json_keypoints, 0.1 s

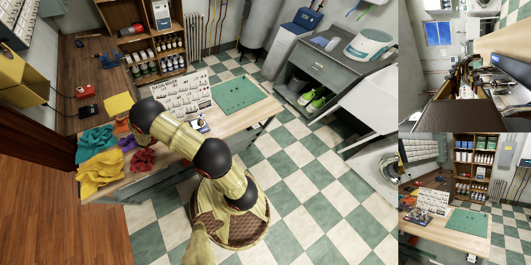R 493 58 151, 5 -100 -3, 0 3 -100, 19. Base. Camera 40 171 860, 46 -19 -87, -38 -93 0
{"arm": {"points": [487.4, 177.4, 155.5, 493.4, 56.9, 170.8, 493.2, 58.2, 132.0]}, "base": [0.0, 0.0, 0.000]}

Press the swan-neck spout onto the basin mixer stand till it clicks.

{"arm": {"points": [486.7, 177.1, 151.0, 492.8, 56.9, 156.8, 492.7, 57.6, 136.8]}, "base": [0.0, 0.2, 0.000]}
